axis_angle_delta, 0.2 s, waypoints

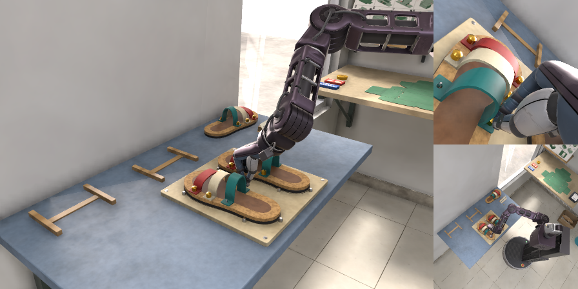R 542 -41 51, 2 -1 -100, 83 -56 2, 0, tips 11 35 105, 14 41 105, 6 37 58, -8 35 52, -18 33 47. Base. Camera 521 714 513, 10 -89 -44, -99 -12 2

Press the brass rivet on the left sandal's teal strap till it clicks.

position: 0.0 -0.4 1.5; rotation: 0.19 0.98 0.05 0.4; thumb: 0.0 0.1 0.0; index: 0.0 0.1 0.1; middle: 0.0 0.0 -0.1; ring: 0.0 0.0 -0.1; little: 0.0 0.0 0.0
base: 0.0 0.0 0.1
